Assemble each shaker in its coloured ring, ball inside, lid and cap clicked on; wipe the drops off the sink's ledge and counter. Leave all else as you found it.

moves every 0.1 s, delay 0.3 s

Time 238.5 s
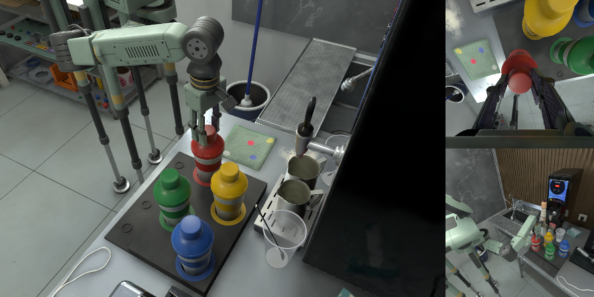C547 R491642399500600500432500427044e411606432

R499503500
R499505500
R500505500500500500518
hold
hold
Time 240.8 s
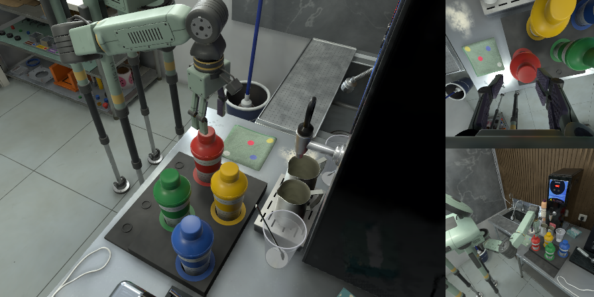C547 R495632403500600500434500425066e414601433

R527530531501492500500
R524535528501493500500
R523540527500493499500e513518489
R521542524500494499500e514520489
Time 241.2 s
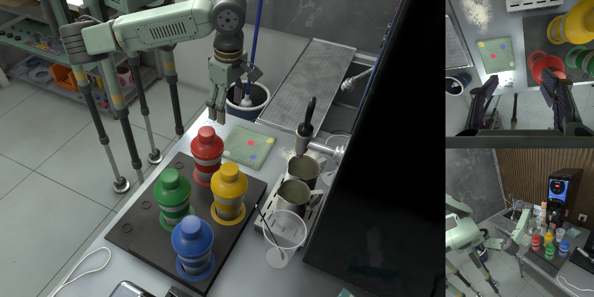C547 R506637416500600500443500418080e420601431

R519545523500494500500
R515542517500496500500
R511540513501497499500
R505530506501498499500
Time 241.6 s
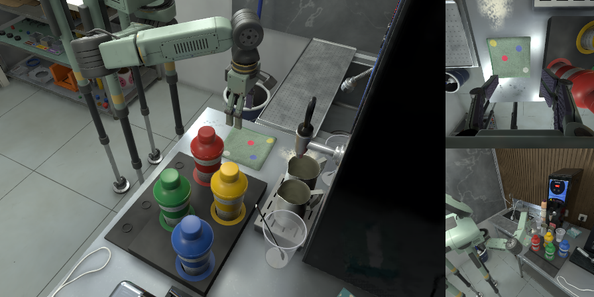C547 R515653427500600500451500413080e426607426

R502519502
R500508500
hold
R500500500
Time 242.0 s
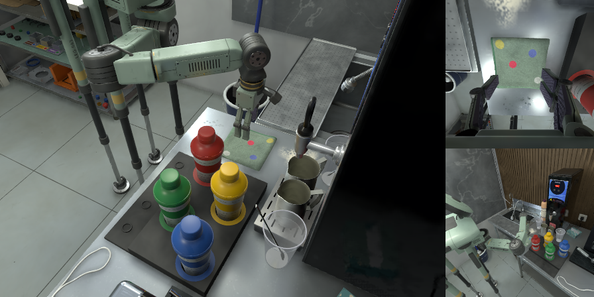C547 R520669433500600500456500410080e430614423

hold
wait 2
R500504500
R500510500
R500518500
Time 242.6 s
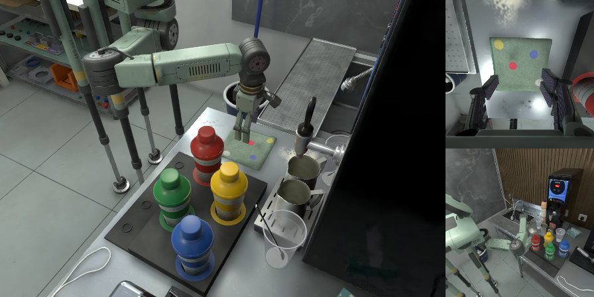C547 R520671433500600500456500410080e430615423

R500525500
R500528500
R500527500
R500523500
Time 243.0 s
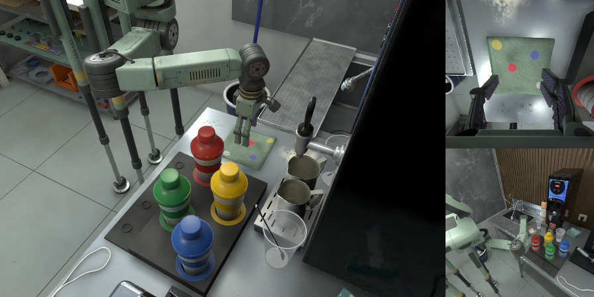C547 R520677433500600500456500410080e430617423

R499518500
R499512500
R500507500500500500480
R500505500500500500500
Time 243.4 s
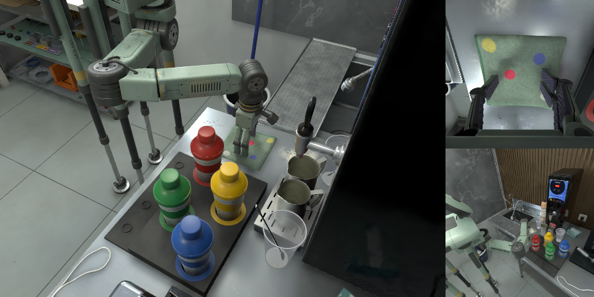C547 R520687433500600501456501410080e430622422

R500505500500500500490
R500505500500500500490
R500505500501500500490
R500504500501500501490
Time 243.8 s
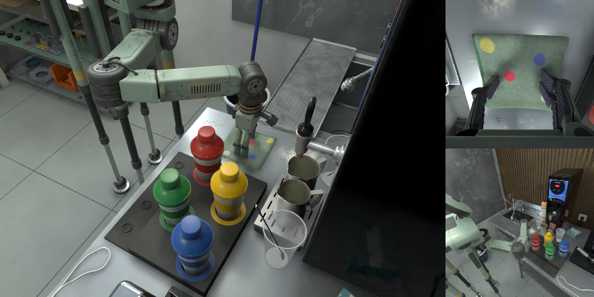C547 R520688433500600500456500410073e430623422

R499504500500500501490
R500504501500500500490
R499504500501500500490
R499504500501500500490
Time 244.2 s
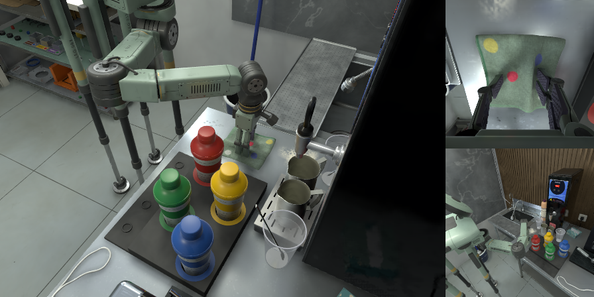C547 R520688433500600500456500410063e430623422

R500504500500500500490
R500505501500500500490
R500505500501500501490
R500505500501501501490
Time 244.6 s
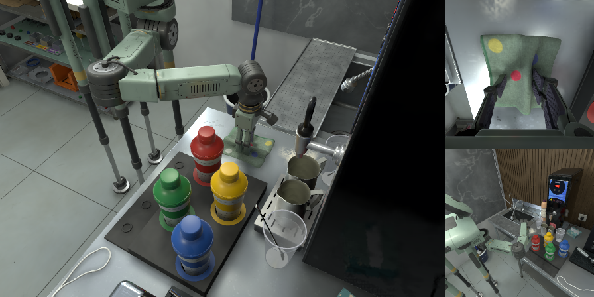C547 R520687433500600500456500410047e430623422

R500505500500500500490
R500505501500500500490
R499505500501500500490
R499505500501500500490
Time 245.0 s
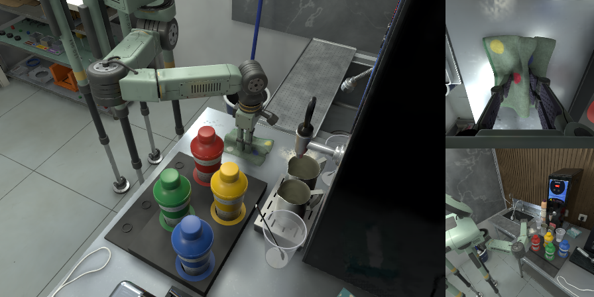C547 R520687433500600500456500410031e431622422

R500505500501500500490
R500505501500500501492
R500505501500500501494
R500504501501500500495
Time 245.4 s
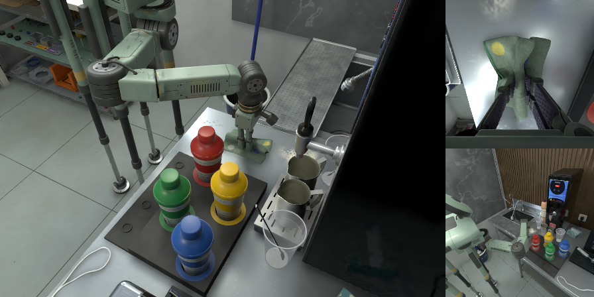C547 R520687433501600500456500410014e430622422

R500504501501500500495
hold
hold
hold
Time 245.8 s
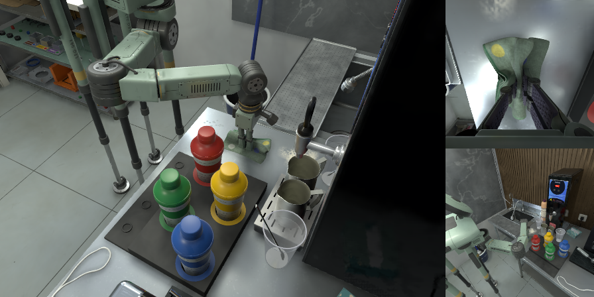C547 R520687433500600500456500410008e430622422

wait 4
R499497500
R499488500
R500472500
R500460500500500499500e498485503
R501460500499499497500
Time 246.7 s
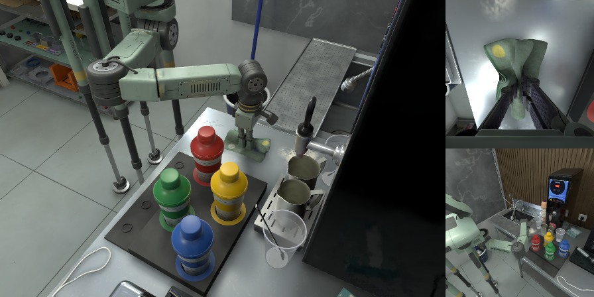C547 R520686433500600500456500410006e430622422

R501468499498498495500
R500482500
R500493500
hold
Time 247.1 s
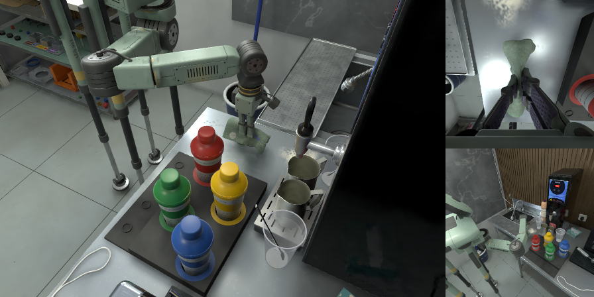C547 R520672433503600499457500410006e429617423

hold
hold
hold
B501502500
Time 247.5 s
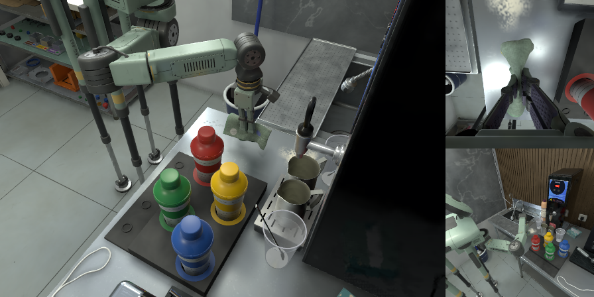C547 R520668433505600498458501409006e427615424

B501507500
R500500500 B501514500
B502521500
B503527500
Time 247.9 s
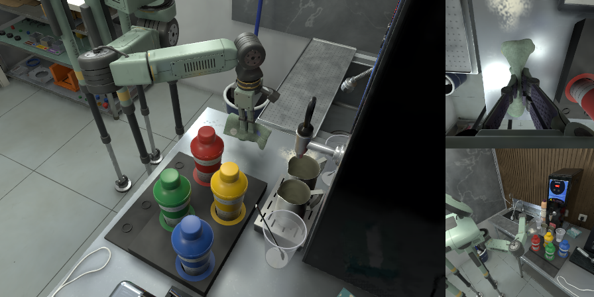C547 R521668433505600498458501409006e428615424

B503532500
B503537501
B504539501
B504541500
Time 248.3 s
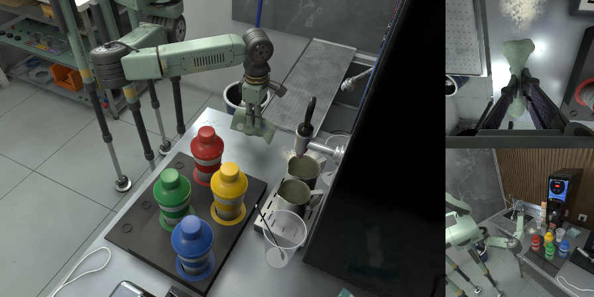C547 R527668440505600498458501409006e433615430

B504542500
B504543500
B504541500
B504540500
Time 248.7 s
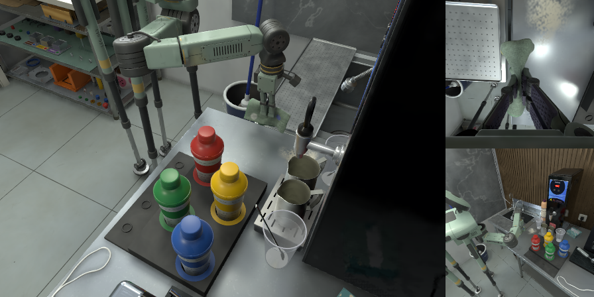C547 R539668452505600498458501409006e444615441

B504536500
B503531501
B502527501
B502521500
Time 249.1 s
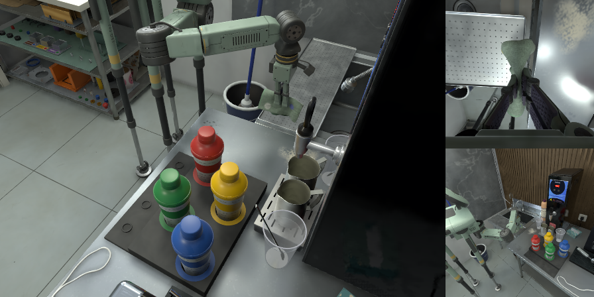C547 R551668465505600498458501409006e457615454

B502515500
B501508500
hold
hold
